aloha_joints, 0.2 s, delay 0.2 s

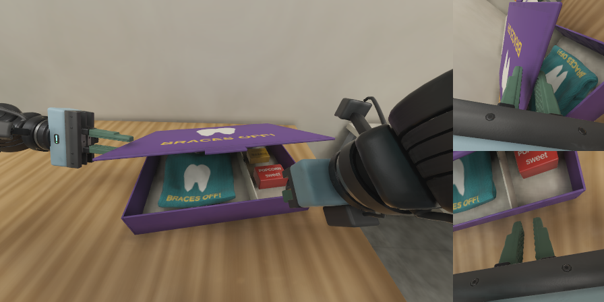R joints 151 40 -84 138 -89 86 91, 413 -108 142, 45 14 -88, 15 -98 -8, 15. L joints 134 76 -93 107 -15 55 -142, 497 235 177, 10 -97 -23, -43 16 -89, 19. Torso joints 255. Base. Head 3 38. Camera 246 4 367, 79 4 -62, 5 -100 0
[2.339, 1.328, -1.628, 1.867, -0.270, 0.967, -2.476, 0.17, 2.630, 0.706, -1.466, 2.400, -1.560, 1.506, 1.592, 0.14, 0.255, 0.000, 0.000, 0.000, 0.052, 0.664]

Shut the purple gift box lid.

[2.308, 1.352, -1.627, 1.907, -0.300, 0.938, -2.562, 0.17, 2.616, 0.527, -1.499, 2.425, -1.732, 1.475, 1.670, 0.08, 0.254, 0.000, 0.000, 0.000, 0.052, 0.664]
